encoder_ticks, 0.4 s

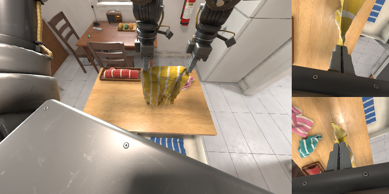R joints 126 0 -116 84 -69 44 70, 510 -31 1215, -11 -1 -99, -97 -22 11, 2. L joints 130 22 -113 113 -68 37 -67, 447 158 1215, -10 -1 -99, -91 -40 10, 2. Torso joints 838. Base. Camera 115 25 1520, 50 20 -84, 37 -93 0
3478,2043,733,3008,1260,2550,2849,2,3525,2298,758,3334,1271,2466,1288,2,838,0,0,2048

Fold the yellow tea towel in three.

3511,2027,779,3039,1257,2583,2991,0,3579,2345,715,3328,1247,2519,1063,0,839,0,0,2048
